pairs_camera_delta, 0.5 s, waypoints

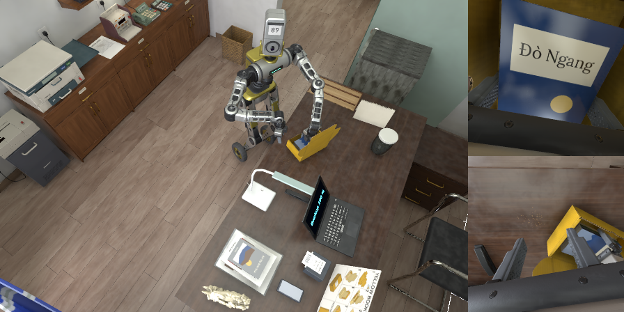R 313 -122 1912, 20 55 81, 30 -82 48, 60. L 528 -89 2075, -1 51 86, 52 74 -43, 105. Base. Camera 2540, 0 -51 -86

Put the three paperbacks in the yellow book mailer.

R: position x=+0 y=+0 z=+0 | L: position x=+0 y=+13 z=+20 rotation rx=-0.2 ry=+0.1 rz=+0.0 grip=+5 | base forward=+0 left=+0 turn_left=+0.0
